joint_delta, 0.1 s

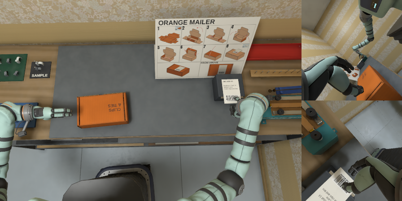R joints 17 50 26 86 94 -132 -143, 445 -585 895, 74 -4 -67, -67 5 -74, 29, tips 13 18 104, 18 60 105, 4 60 105. L joints 26 36 -7 101 135 -88 -41, 441 131 952, 7 -64 -77, 4 77 -64, 48, tips 12 -9 104, 18 -69 105, 3 -70 105. Torso joints 247. Base. Camera 222 -198 1808, 28 -2 -96, -9 -100 0

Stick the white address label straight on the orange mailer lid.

R512493493485474514487499t500500500i500500500m500500500 L500500500500500500500499t500500500i500500500m500500500 B500500500
